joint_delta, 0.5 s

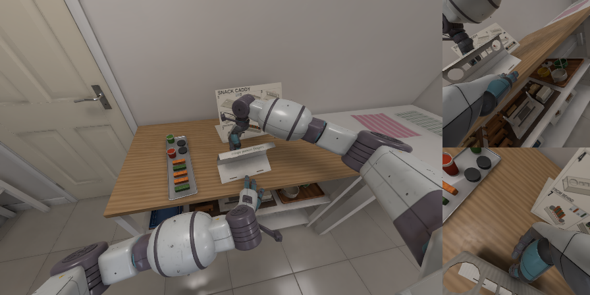R joints 89 47 -66 92 74 -94 42, 693 -243 847, -64 4 -77, 77 1 -64, 15, tips 21 40 154, 30 74 154, 6 75 154. L joints 67 16 -85 123 0 -87 66, 460 -207 763, 13 -7 -99, -88 45 -15, 37, tips 72 -128 92, 37 -178 119, 6 -193 121. Torso joints 431. Camera 217 -22 1389, 70 -20 -68, -27 -96 0

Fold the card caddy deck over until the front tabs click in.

R504489500480497500490499t500502500i500500500m500500500 L502496507493528492494484t500500500i501504503m500511512
